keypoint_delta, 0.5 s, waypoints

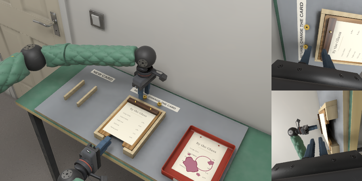R -105 932 683, 54 4 84, -2 100 -3, 13. L 40 931 941, 0 100 0, -63 0 -78, 34. Base. Camera 1026, 0 69 72, 100 0 0

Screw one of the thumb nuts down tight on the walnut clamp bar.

R500502500500497499500497500 L506536552500500500500500500 B500500500
